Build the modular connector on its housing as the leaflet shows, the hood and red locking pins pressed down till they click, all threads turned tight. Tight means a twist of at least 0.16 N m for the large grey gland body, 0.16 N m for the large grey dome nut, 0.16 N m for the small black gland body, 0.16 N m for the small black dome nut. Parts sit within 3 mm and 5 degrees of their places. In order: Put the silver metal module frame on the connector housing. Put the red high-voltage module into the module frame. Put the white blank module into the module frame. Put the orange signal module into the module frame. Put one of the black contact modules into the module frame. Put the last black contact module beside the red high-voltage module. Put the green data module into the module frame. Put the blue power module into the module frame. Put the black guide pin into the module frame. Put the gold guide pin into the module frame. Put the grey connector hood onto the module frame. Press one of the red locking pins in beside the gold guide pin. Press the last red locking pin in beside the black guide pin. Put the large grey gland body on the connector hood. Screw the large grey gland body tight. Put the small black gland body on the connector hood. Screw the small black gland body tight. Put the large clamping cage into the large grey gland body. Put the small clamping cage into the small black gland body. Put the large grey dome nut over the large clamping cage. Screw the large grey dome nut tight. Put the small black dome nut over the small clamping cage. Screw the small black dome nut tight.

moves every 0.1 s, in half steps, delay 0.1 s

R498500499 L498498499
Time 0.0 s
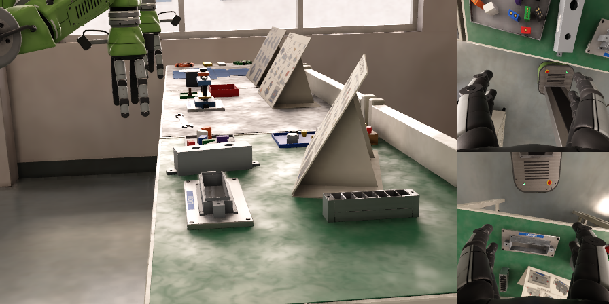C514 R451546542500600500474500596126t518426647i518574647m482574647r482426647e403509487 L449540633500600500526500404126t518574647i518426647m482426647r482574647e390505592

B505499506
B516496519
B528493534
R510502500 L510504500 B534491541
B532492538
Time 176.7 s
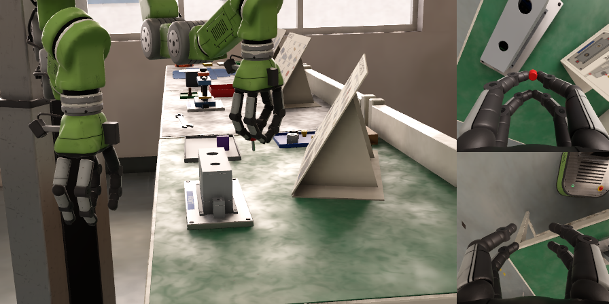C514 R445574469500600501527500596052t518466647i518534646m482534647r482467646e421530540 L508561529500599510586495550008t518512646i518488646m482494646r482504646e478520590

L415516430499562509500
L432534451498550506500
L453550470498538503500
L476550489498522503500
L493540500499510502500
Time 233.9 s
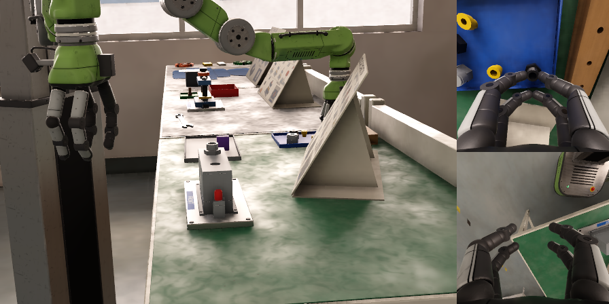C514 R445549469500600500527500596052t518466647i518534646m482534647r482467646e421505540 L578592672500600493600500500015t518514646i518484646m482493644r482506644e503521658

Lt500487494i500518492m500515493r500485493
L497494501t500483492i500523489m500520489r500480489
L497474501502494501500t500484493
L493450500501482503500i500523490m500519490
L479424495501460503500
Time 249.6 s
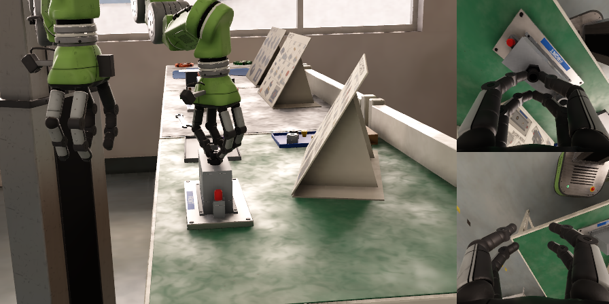C514 R445549469500600501527499596052t518466647i518534646m482534647r482467646e421504540 L495570540506600504441500581013t518514646i518485646m482495643r482505643e466512610

L505500489500608500500
L501498488500608500500
L499500487500608500500
L493500488502610501500
L492498490500610500500
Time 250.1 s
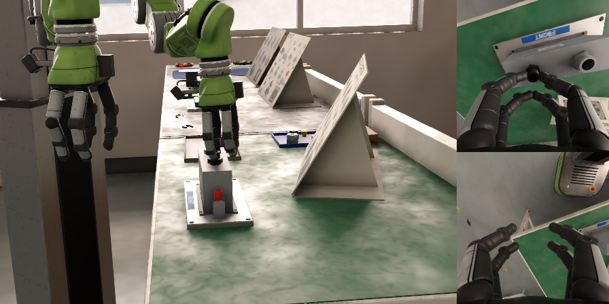C514 R445549469500600501527499596052t518466647i518534646m482534647r482467646e421504540 L495570535506600497538500593013t518514646i518485646m482495643r482505643e466516610

L490500490500610500500
L487498494501610498500
L485498497501610498500
Re503500499 L484500499500610500500e501516496
L483500503500610500500e502514497
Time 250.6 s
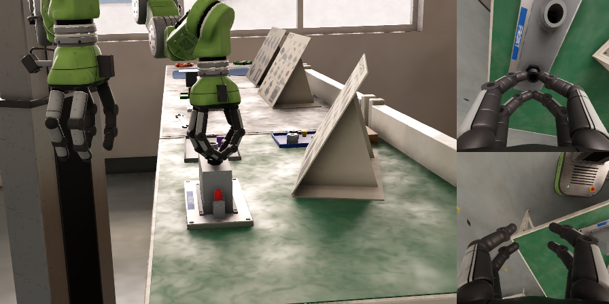C514 R445549469500600501527499596052t518466647i518534646m482534647r482467646e421504540 L492570533501600493599500515013t518514646i518485646m482495643r482505643e466519609

L484498506500610500500e499510497
Re501502498 L484498509500610500500e499510497
L485498511500608500500
L488498514500608500500
L490498518498610499500
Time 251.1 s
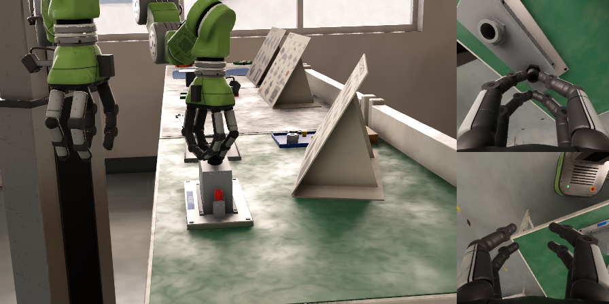C514 R445549469500600501527499596052t518466647i518534646m482534647r482467646e421505540 L488570534494600496564501423013t518514646i518485646m482495643r482505643e467522609

L492498519498608499500
L495500518500606500500
L499500516500592500500
L501498513500570500500
L499498509500538500500
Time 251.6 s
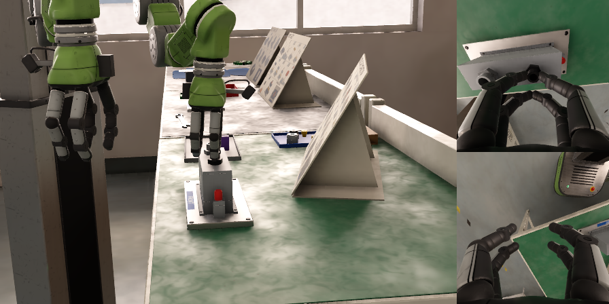C514 R445549469500600501527499596052t518466647i518534646m482534647r482467646e421505540 L487570538493600502481500402013t518515646i518485646m482495643r482505643e467523609

L499498504
hold
hold
L499500504498502499500t500491497i500513495m500508496r500492496
L499500504498504499500t500499500i500500501m500501500r500499500
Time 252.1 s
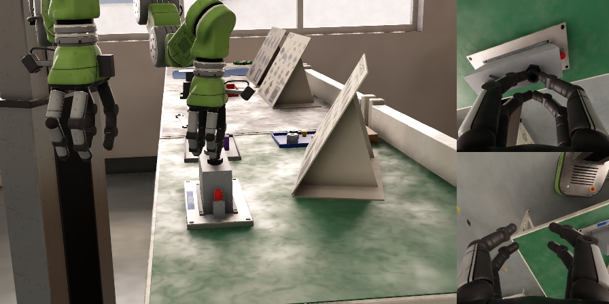C514 R445549469500600501527499596052t518466647i518534646m482534647r482467646e421505540 L487570538493600502475500403013t518515646i518485646m482494643r482505643e466523609

Lt500501500i500499500m500499500r500501500
L499498502500496500500t500501500i500498500m500499500r500501500
Lt500502499i500498499m500498499r500502499
L499498502500494500500t500502500i500497500m500498500r500502500
L498500499500472500500t500508499i500492500m500488501r500512501
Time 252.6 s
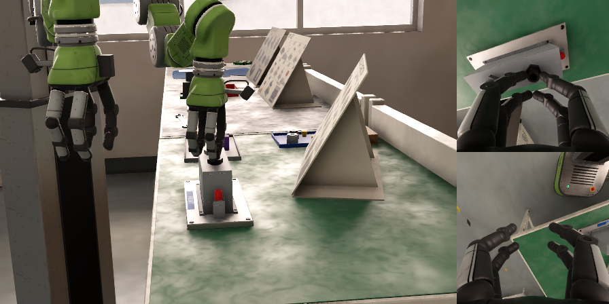C514 R445549469500600501527499596052t518466647i518534646m482534647r482467646e421505540 L487570538494600502477500403019t518518646i518482646m482492643r482508644e466523609

L499500494500446500500t500506500i500494500m500487502r500513502
L500498490500420500500i500496500m500488502r500512502
L501498488500400500500
L505498489500392500500m500496501r500504501
L507498490498392499500
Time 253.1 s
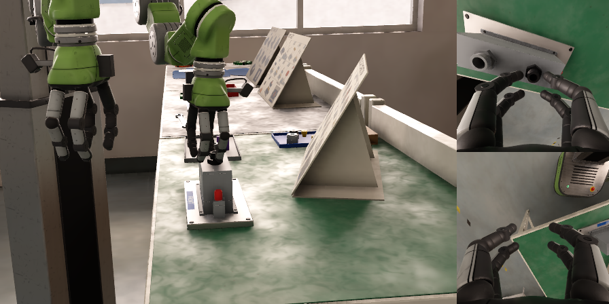C514 R445549469500600501527499596052t518466647i518534646m482534647r482467646e421505540 L487570535494600497551501414031t518524646i518477646m482477646r482522646e467521609

L510498492498390499500e499498502
L511500495500390500500
L512498496500392500500
L513498499498392499500
L515498503498390499500
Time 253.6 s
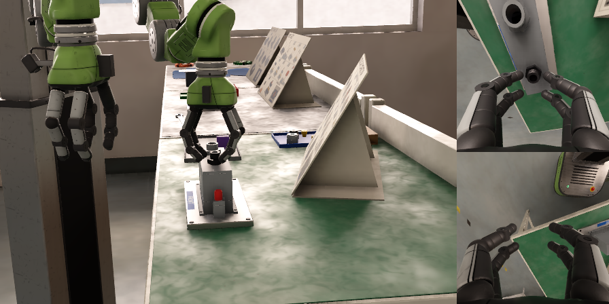C514 R445549469500600501527499596052t518466647i518534646m482534647r482467646e421505540 L491570533500600493600500499031t518524646i518477646m482476646r482523646e466519609

L515498506500392500500
L513498509500392500500
L512498511500390500500e500492500
L508500513500390500500e499496502
L506500516500392500500
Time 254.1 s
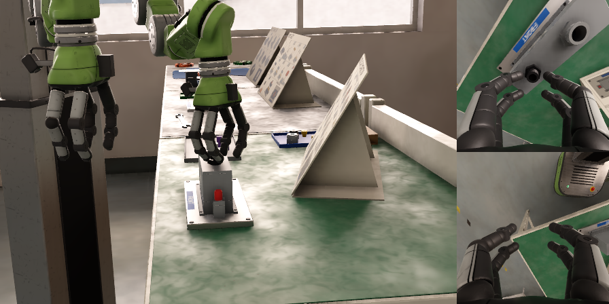C514 R445549469500600501527499596052t518466647i518534646m482534647r482467646e421505540 L495570535506600497552500585031t518524646i518477646m482476646r482523646e466517610

L503498517500392500500
L500498517500390500500
L498498518498390499500
L495498518498392499500
L492500516500392500500
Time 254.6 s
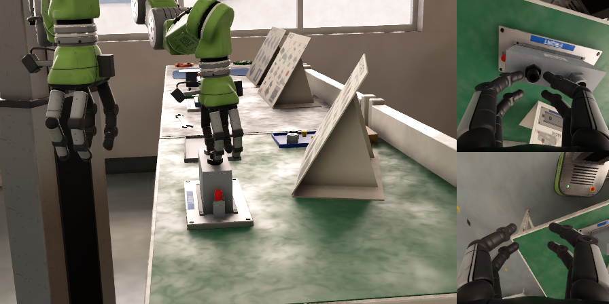C514 R445549469500600501527499596052t518466647i518534646m482534647r482467646e421505540 L495570539506600503454501589031t518524646i518477646m482476646r482523646e466512611

L490498515500394500500
L489498512500410500500
L490500508500430500500e501490498
L495500504500460500500e502496497
L498498503
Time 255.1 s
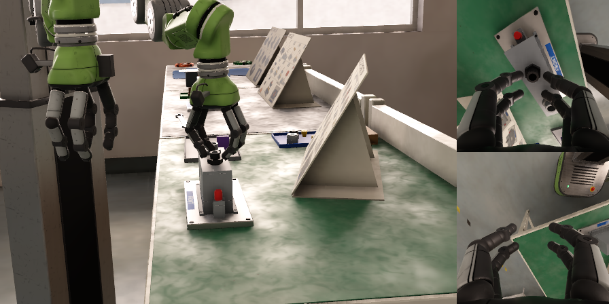C514 R445549469500600501527499596052t518466647i518534646m482534647r482467646e421505540 L493570541503600506407500536031t518524646i518477646m482476646r482523646e466509610

hold
hold
Lt500498500i500502500m500502500r500498500
L499498502500500500500t500495500i500504500m500504500r500496500
Li500504500r500496500
Lt500496500i500504500m500504500r500496500
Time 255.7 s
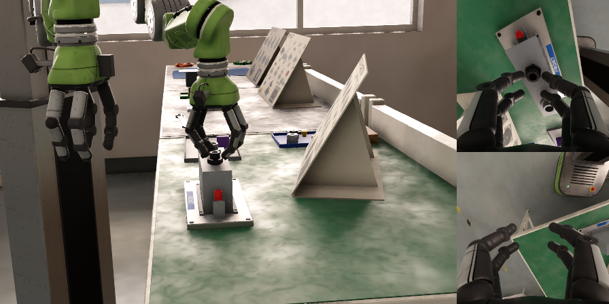C514 R445549469500600501527499596052t518466647i518534646m482534647r482467646e421505540 L493570541503600506407500535024t518520646i518480646m482479646r482520646e466508610

Lt500496500i500504500m500504500r500496500
Lt500496500i500504500m500504500r500496500
Lt500496500i500504500m500504500r500496500
Lt500498500i500501500m500504500r500496500
Lt500501500i500499500m500504500r500496500
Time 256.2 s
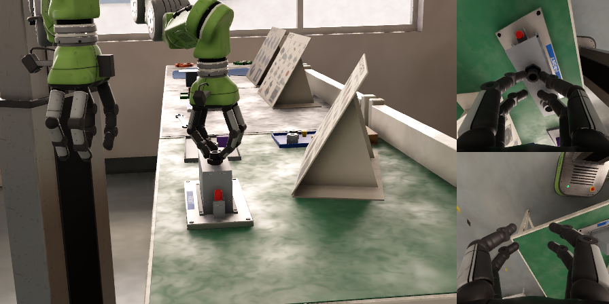C514 R445549469500600501527499596052t518466647i518534646m482534647r482467646e421505540 L493570541503600506407500536016t518516647i518483647m482485646r482515646e466508610

Lm500504500r500496500
L501500503t500497499i500504499m500503499r500497499
Lt500489496i500514495m500511495r500489495
Lt500484493i500522490m500518490r500481490
Lt500482492i500524489m500519490r500481490
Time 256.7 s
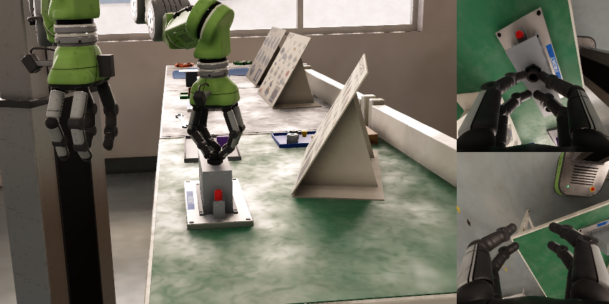C514 R445549469500600501527499596052t518466647i518534646m482534647r482467646e421505540 L493570541503600506407500536014t518515646i518484646m482494643r482506643e466508610

L501498503500504500500
L502498501500528500500m500515493
L506498499500554500500
L508498496500582500500i500525488
L510498492500600500500
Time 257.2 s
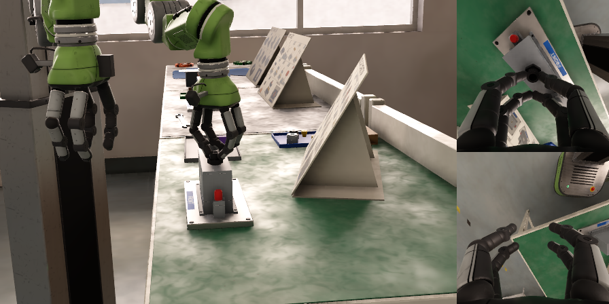C514 R445549469500600501527499596052t518466647i518534646m482534647r482467646e421505540 L494570540505600505427500568014t518514646i518484646m482494643r482505643e466510610

Re501498498 L507498490500606500500e502524497
L505498489500608500500
L502498487500610500500
L499498487500610500500
L493498488500610500500
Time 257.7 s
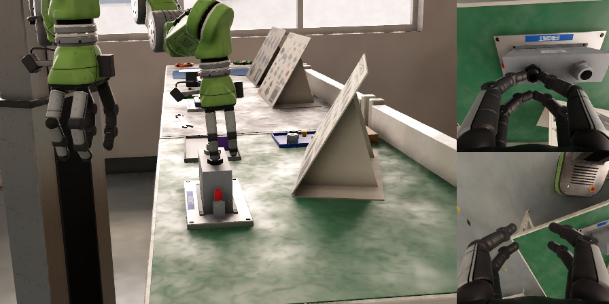C514 R445549469500600501527499596052t518466647i518534646m482534647r482467646e421505540 L495570536507600498518500598014t518514646i518484646m482494643r482505643e466516610

L491498489500610500500
L490498490500610500500
L486498493500610500500
L483498496501608498500
L484498499501610498500
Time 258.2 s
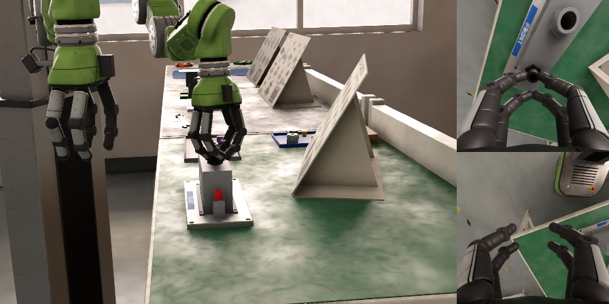C514 R445549469500600501527499596052t518466647i518534646m482534647r482467646e421505540 L493570533502600493594500535013t518514646i518484646m482494643r482505643e466518610

L483498503500610500500
Re500500500 L484498506500608500500e502516497
L484498509500610500500
L485498511500610500500
L487498515500608500500
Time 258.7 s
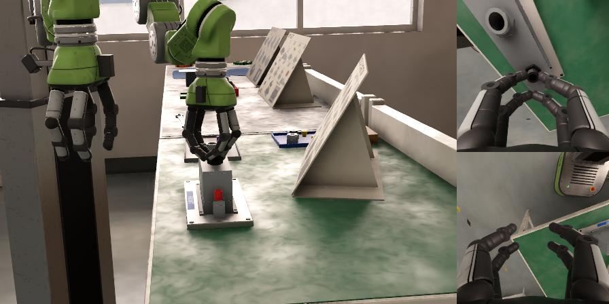C514 R445549469500600501527499596052t518466647i518534646m482534647r482467646e421504540 L488570534495600495578500438013t518514646i518485646m482494643r482505643e467521609

L489498517500608500500
L492498519500608500500
L495498518498606499500
L499498516498590499500
L500498514500570500500
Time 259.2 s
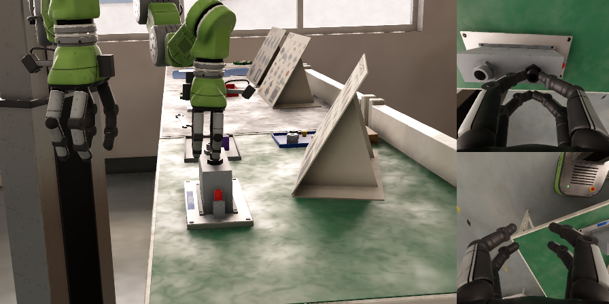C514 R445549469500600501527499596052t518466647i518534646m482534647r482467646e421504540 L487570537493600500493500400013t518514646i518485646m482494643r482505643e466523609

L500498510500540500500
hold
hold
hold
L499498504500500500500t500491497i500513495m500508497r500492497
L499500504500502500500t500499500i500500501m500501500r500499500
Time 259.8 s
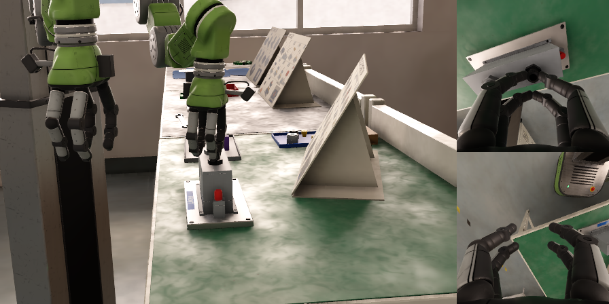C514 R445549469500600501527499596052t518466647i518534646m482534647r482467646e421504540 L487570538493600502475500403014t518514646i518485646m482494643r482505643e467523609

Lt500501500i500499500m500499500r500501500
L498498503500496500500t500501500i500498500m500499500r500501500
Lt500502499i500498499m500498499r500502499
L499500502500494500500t500502499i500497499m500498499r500502499
L499500497498472499500t500508499i500492500m500488501r500512501
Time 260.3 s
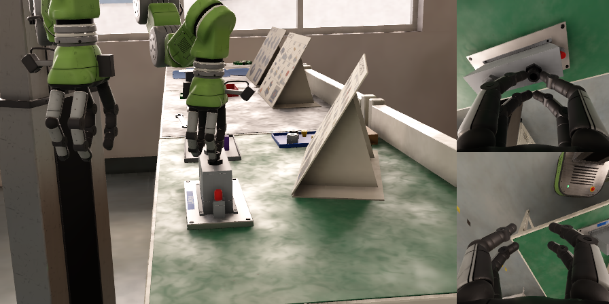C514 R445549469500600501527499596052t518466647i518534646m482534647r482467646e421504540 L487570538493600502476500403019t518518647i518483646m482492643r482508643e467523609

L499498494498446499500t500507500i500494501m500487503r500513503
L498498492500420500500t500504501m500488503r500512503
L501498488500402500500
L505498489500394500500t500499500r500504501
L507498490500392500500
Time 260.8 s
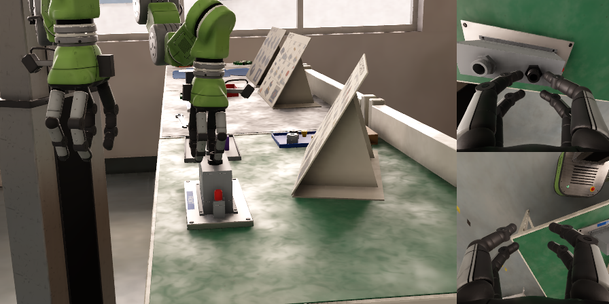C514 R445549469500600501527499596052t518466647i518534646m482534647r482467646e421504540 L487570535494600497541500409032t518524647i518476647m482478646r482522646e466521609

L510498492500392500500m500499500e500496500
L512498493500392500500m500499500
L512500496500394500500
L513498499498392499500
L513498502498392499500
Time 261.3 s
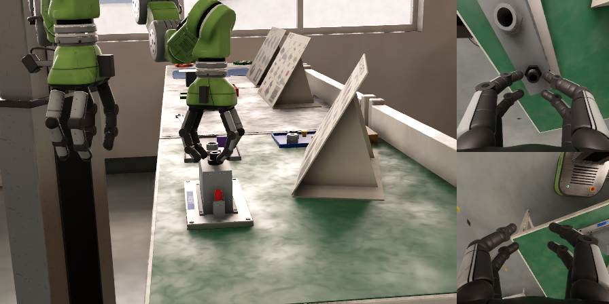C514 R445549469500600501527499596052t518466647i518534646m482534647r482467646e421505540 L490570533499600493599501487031t518524646i518476647m482477646r482524647e466520610

L514498505500394500500
L513500509500394500500
L512498511500392500500e500492500
L510498514500392500500e500496500
L509498516500392500500
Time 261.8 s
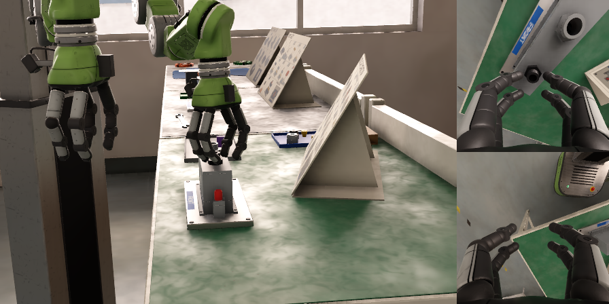C514 R445549469500600501527499596052t518466647i518534646m482534647r482467646e421505540 L494570534505600496563500577031t518524646i518476647m482476646r482524647e466517610

L503500517500394500500
L500500517500394500500
L498498518500392500500
L496498517500392500500
L493498517500394500500
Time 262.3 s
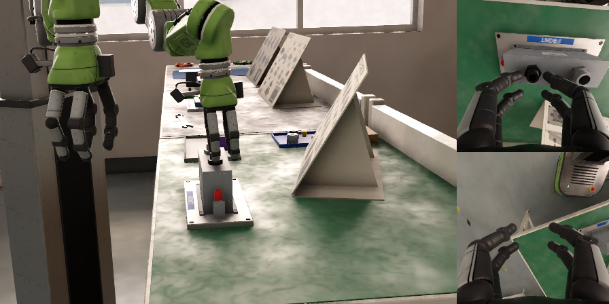C514 R445549469500600501527499596052t518466647i518534646m482534647r482467646e421504540 L495570539506600502468500595031t518524646i518476647m482476646r482524647e466513610

L490498515500394500500
L488498511500392500500
L486500510500394500500e501486498
L487498508500410500500
L489498505500432500500
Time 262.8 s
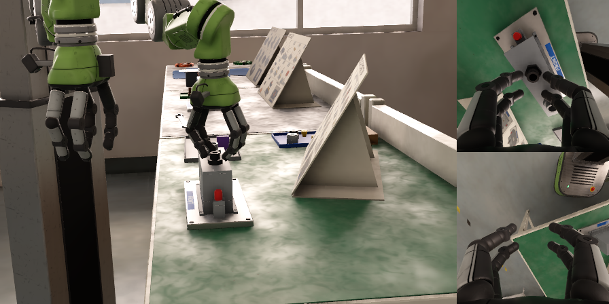C514 R445549469500600501527499596052t518466647i518534646m482534647r482467646e421504540 L492570542502600507403500526031t518524646i518476647m482476646r482524647e466508610

L493498503500462500500
hold
L499498502500498500500
hold
hold
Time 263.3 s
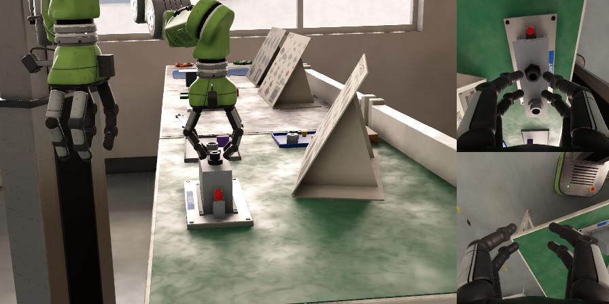C514 R445549469500600501527499596052t518466647i518534646m482534647r482467646e421504540 L491570542500600507400500502031t518524646i518476647m482476646r482524647e466507610

Lt500498500i500503500m500502500r500497500
Lt500495500i500506500m500505500r500495500
Lr500495500
Lt500495500i500506500m500505500r500495500
Lt500495500i500506500m500505500r500495500
Lt500495500i500506500m500505500r500495500
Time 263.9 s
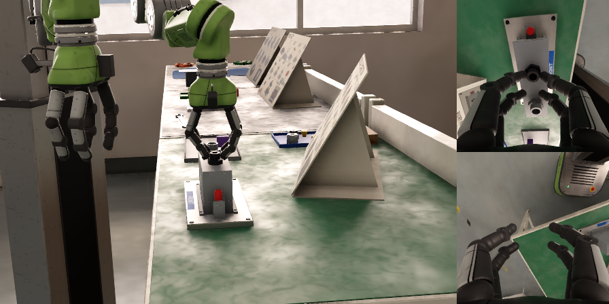C514 R445549469500600501527499596052t518466647i518534646m482534647r482467646e421504540 L491570542500600507400500502017t518517646i518483647m482483646r482517647e466507610

Lt500498500i500501499m500505500r500495500
Lt500501500m500505500r500495500
Lt500498500i500504499m500501500r500499500
Lt500489496i500517494m500511495r500488494
Lt500481491i500528487m500523488r500477487
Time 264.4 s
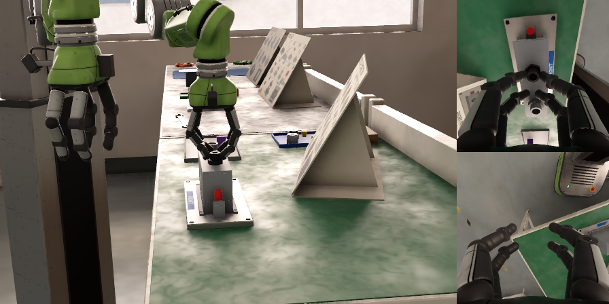C514 R445549469500600501527499596052t518466647i518534646m482534647r482467646e421504540 L491570542500600507400500502015t518515647i518485647m482490645r482509645e466507610

Lt500475487i500536480m500528483r500472482
L499500502500504500500t500476488i500535480r500477486
L503500502500526500500i500536480r500477486
L507500500499554502500m500523486
L509500497499580502500
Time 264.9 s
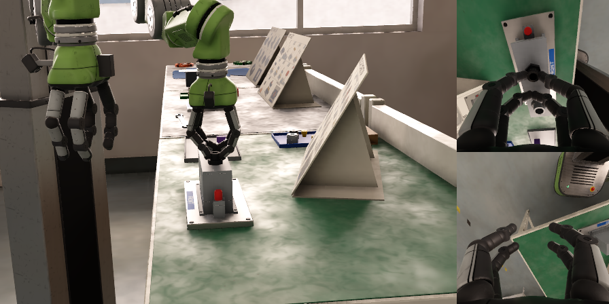C514 R445549469500600501527499596052t518466647i518534646m482534647r482467646e421504540 L492570542502600507402500522013t519514646i518485647m482495643r482505642e466508610

L511500495500598500500
L510500492500606500500
L508500491500608500500e501524498
Re501504498 L505500489500608500500e501526498
L501500488502608501500
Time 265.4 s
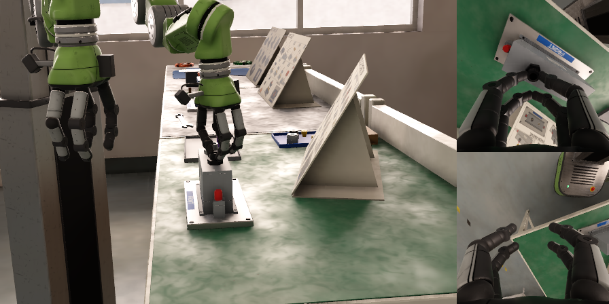C514 R445549469500600501527499596052t518466647i518534646m482534647r482467646e421505540 L495570539507600502463501593013t519514646i518485647m482495643r482505642e466513610

L499500487502608501500
L496500488502608501500
L492500490500608500500
L490500490500608500500
L487500494502608501500
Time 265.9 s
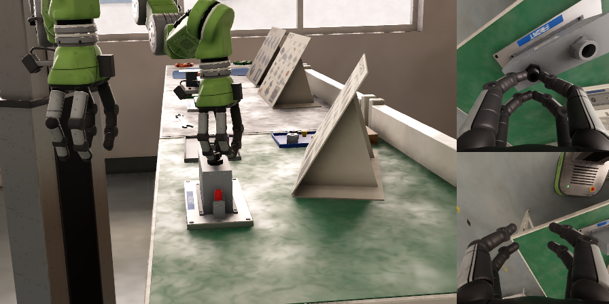C514 R445549469500600501527499596052t518466647i518534646m482534647r482467646e421505540 L495570534506600495559501581013t519514646i518485647m482495643r482505642e466517610

L486500495502606501500
L484500499501608498500
L483500500501608498500
L482500505501608498500
L484500509500606500500
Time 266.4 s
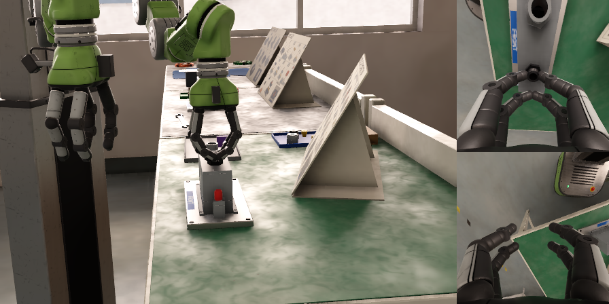C514 R445549469500600501527499596052t518466647i518534646m482534647r482467646e421505540 L491570532499600493600500493013t519514646i518485647m482495643r482505642e466519609

L487500508500590500500
L490500510501572498500
Re501498498 L493500510501558498500e501512496
L494500508501550498500
L496500509501546498500
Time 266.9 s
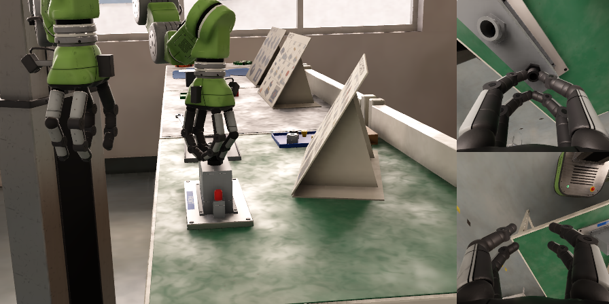C514 R445549469500600501527499596052t518466647i518534646m482534647r482467646e421505540 L488570534495600495574501433013t519514646i518485647m482495643r482505642e467522609

L496500509500546500500
L498500511498546499500
L498500511498546499500
L498500511501548498500
L499500512501548498500i501536478
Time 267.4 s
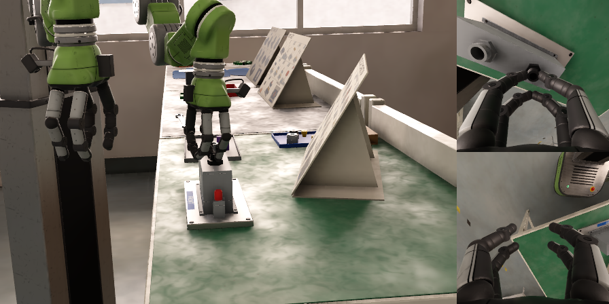C514 R445549469500600501527499596052t518466647i518534646m482534647r482467646e421505540 L487570535493600498539501408013t520514646i518485647m482495643r482505642e467522609

L499500512498546499500
L500500510498544499500
L502500508498528499500
hold
Li501536478
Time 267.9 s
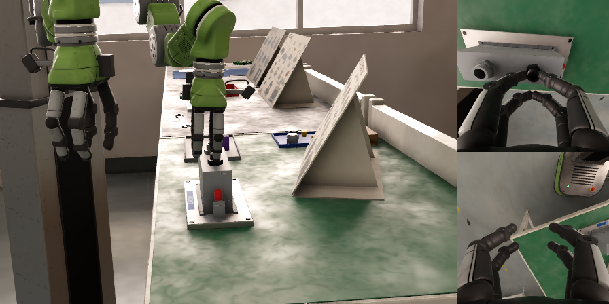C514 R445549469500600501527499596052t518466647i518534646m482534647r482467646e421505540 L487570537493600499511500401013t520515647i518485647m482495643r482505642e467523609

L501500503500502500500i502536478
Li502536478
Li502536478
Li502536478
Li502536478
Li502536478
Li503536478
Li503536478
Li503537478
L501500503498502499500t498482492i502529485m500518490r500482490
L501500503498504499500t499494498i501510496m500506497r500494497
L498500503498506499500t500501500i500499500m500499500r500501500
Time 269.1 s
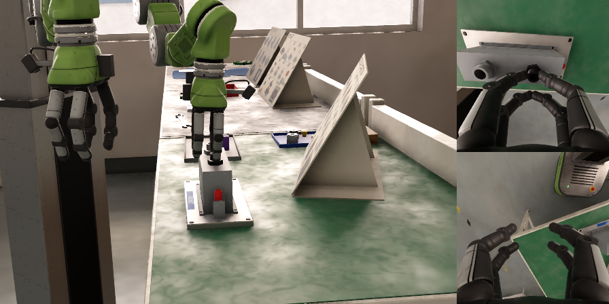C514 R445549469500600501527499596052t518466647i518534646m482534647r482467646e421505540 L487570537493600500511501401014t520515647i518485647m482494643r482505643e467523609

L499500502498502499500t500501500m500499500r500501500
L499500502500498500500t500502500i500498500m500499500r500501500
Lt500502500i500498500m500498500r500502500
L498496503t500505500i500494500m500493501r500507501
L498480503498498499500t499510499i500490499m500487502r500513502
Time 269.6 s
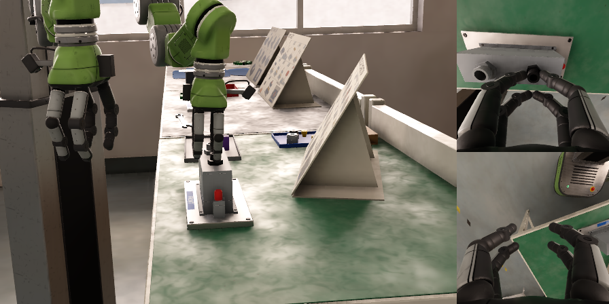C514 R445549469500600501527499596052t518466647i518534646m482534647r482467646e421505540 L487571537493600500510501401020t520518647i518482647m482491644r482508643e467523609

L504464508498496499500t499506499i500493499m500487502r500513502
L524468526500484500500t499502500i500497500r500510502
L546480546503470499500m500495501
L569488566504458498500m500497501r500503501
L584490579504448498500t499500500r500502501
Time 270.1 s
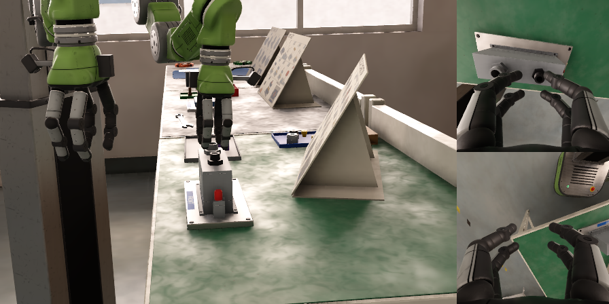C514 R445549469500600501527499596052t518466647i518534646m482534647r482467646e421505540 L494564543494600499526501403034t519525647i518475647m482477646r482523646e468521614

L588490587504444498500
L589490590504444498500r500501500
L586490590504442498500
L583488591504442498500
L581488594505442496500
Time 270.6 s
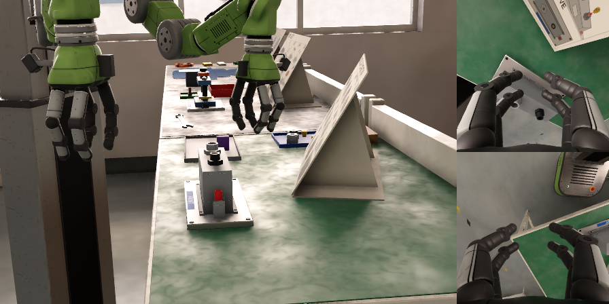C514 R445549469500600501527499596052t518466647i518534646m482534647r482467646e421505540 L517561567496600499571502430033t518525647i518475647m482476647r482524647e472519625

L580488596505442496500
Re500502500 L578490599504440498500e514482529
L573490603502440497500
L566490606502438497500
L561490609502436497500
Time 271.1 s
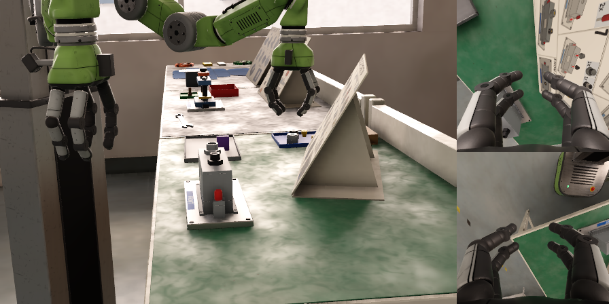C514 R445549469500600501527499596052t518466647i518534646m482534647r482467646e421505540 L538558594498600499598502479034t518525647i518475647m482476647r482524646e476516634

L556492613502434497500
L549496616502432497500
L542500616502432494500
L535506619501432496500
L529514621501430496500
